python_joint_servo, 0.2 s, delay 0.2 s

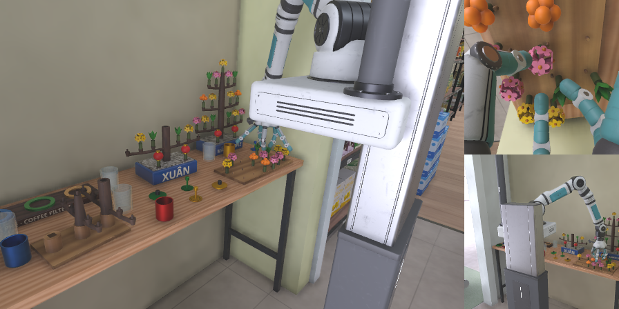R joints 42 56 99 0 25 25, 446 -351 94, 0 0 -100, 37 -93 0, 44, tips 0 -30 146, 113 -36 129, 18 24 147, -18 24 147, -108 -35 133. Torso joints 848. Base. Camera -183 727 500, 56 -75 -34, -79 -61 5
arm.servo_j([0.739, 0.986, 1.725, 0.006, 0.430, 0.442])
arm.gripper.move(0.044)
arm.move_thumb(0.000, -0.030, 0.146)
arm.move_index(0.113, -0.036, 0.129)
arm.move_middle(0.018, 0.024, 0.147)
arm.move_ring(-0.018, 0.024, 0.147)
arm.move_little(-0.108, -0.035, 0.133)
torso.move(0.848)
base.move(0.000, 0.000, 0.000)

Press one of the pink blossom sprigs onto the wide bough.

arm.servo_j([0.733, 0.984, 1.730, -0.004, 0.425, 0.456])
arm.gripper.move(0.043)
arm.move_thumb(0.000, -0.029, 0.147)
arm.move_little(-0.112, -0.037, 0.129)
